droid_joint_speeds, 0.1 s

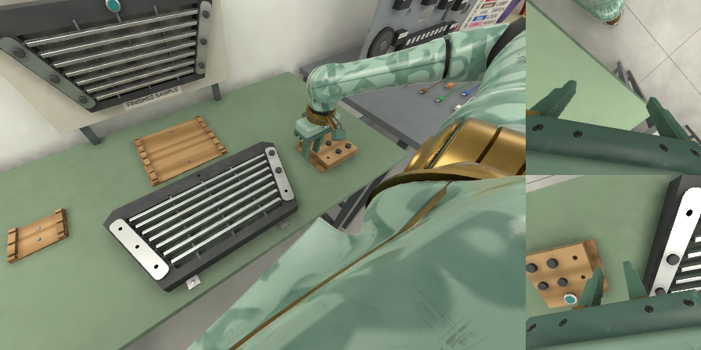R joints -1 95 -17 117 106 -80 61, 330 -454 86, 0 0 -100, 17 99 0, 32. L joints 69 82 -75 137 111 -102 106, 313 328 132, 1 0 -100, -33 94 0, 110. Torso joints 366. Base. Head -44 53. Camera 110 -52 545, 44 -42 -80, -69 -72 0

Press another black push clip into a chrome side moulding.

[0.55, 0.49, -1.03, -0.36, 0.38, 0.74, -1.10, 0.71, 0.03, 0.01, 0.02, 0.03, 0.04, -0.04, 0.03, 0.00, -0.010, 0.000, 0.000, 0.00, 0.00, 0.00]
